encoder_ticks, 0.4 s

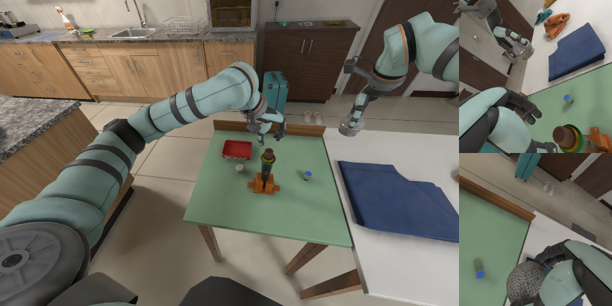R joints 110 36 -94 52 -105 95 -159, 633 -119 271, -40 9 -91, 89 -20 -41, 50, tips 14 7 105, 19 70 105, 3 70 105. L joints 70 49 -41 109 95 -93 52, 514 83 247, 1 0 -100, -74 68 0, 38, tips 13 -14 104, 18 -65 106, 3 -65 105. Torso joints 238. Base. Camera 141 33 583, 62 30 -73, 39 -92 -5
3300,2462,977,2634,856,3124,236,50,14,7,105,19,70,105,3,70,105,2840,2608,1579,3291,3129,990,2636,38,13,-14,104,18,-65,106,3,-65,105,238,0,0,2048

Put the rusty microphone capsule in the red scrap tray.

3300,2462,977,2634,856,3124,236,35,15,32,101,18,52,102,3,62,103,2836,2600,1573,3294,3116,994,2642,38,13,-14,104,18,-64,106,3,-65,105,238,0,0,2048
